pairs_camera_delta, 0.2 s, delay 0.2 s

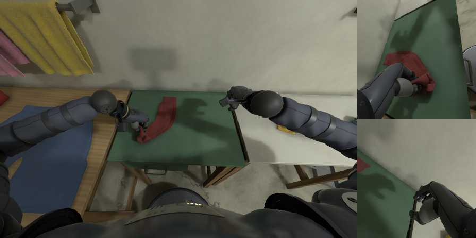R 228 -67 556, 1 36 93, 4 -93 36, 31, tips 15 24 124, 21 70 125, 4 70 125, -12 71 122, -27 73 110. L -176 56 574, -19 68 71, -80 31 -51, 0, tips 15 -42 125, 22 -56 127, 1 -53 125, -13 -47 122, -28 -49 110. Base. Head -3 54. Camera 1343, 0 -59 -81

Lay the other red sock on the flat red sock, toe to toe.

R: position x=+0 y=+0 z=+1 rotation rx=-0.1 ry=-0.1 rz=+0.0 grip=+1 thumb thumb_x=+0 thumb_y=+0 thumb_z=-1 index index_x=+0 index_y=+0 index_z=+0 middle middle_x=+0 middle_y=+0 middle_z=+0 ring ring_x=+0 ring_y=+0 ring_z=+0 little little_x=+0 little_y=+0 little_z=+0 | L: position x=+23 y=-11 z=+11 rotation rx=-10.4 ry=-12.0 rz=+8.6 thumb thumb_x=+7 thumb_y=-47 thumb_z=-30 index index_x=-4 index_y=+32 index_z=-16 middle middle_x=+4 middle_y=+13 middle_z=-7 ring ring_x=+0 ring_y=+0 ring_z=+0 little little_x=+0 little_y=-1 little_z=+0 | base forward=+0 left=+0 turn_left=+0.0 | head pan=+0.2 tilt=-0.2
